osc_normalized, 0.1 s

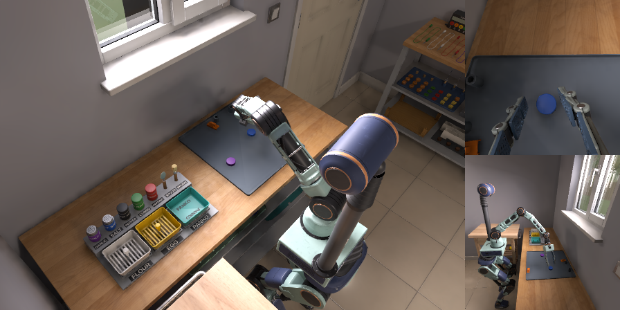R 595 -274 79, 15 -51 -85, -96 -27 -1, 58. Base. Camera -187 792 1364, 42 -50 -76, -74 -67 4

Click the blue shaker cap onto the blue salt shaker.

[0.000, 0.000, -0.041, 0.000, 0.000, 0.000, 0.16, 0.000, 0.000, 0.000]
